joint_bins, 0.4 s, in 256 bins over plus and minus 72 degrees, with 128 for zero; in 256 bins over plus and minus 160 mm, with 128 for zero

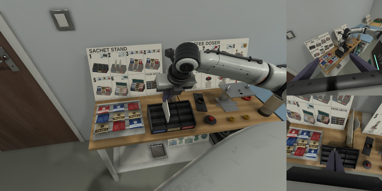R joints 46 71 -45 129 62 -94 -107, 424 -346 160, 32 -13 -94, -41 -91 -1, 3. L joints 68 44 -12 135 -76 90 25, 333 83 462, 34 -78 -53, -90 -43 7, 128. Torso joints 397. Base. Camera 139 -44 570, 60 -39 -70, -54 -84 0

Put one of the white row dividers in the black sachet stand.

126 128 127 128 126 130 128 0 128 128 128 128 128 128 128 255 128 128 128 128
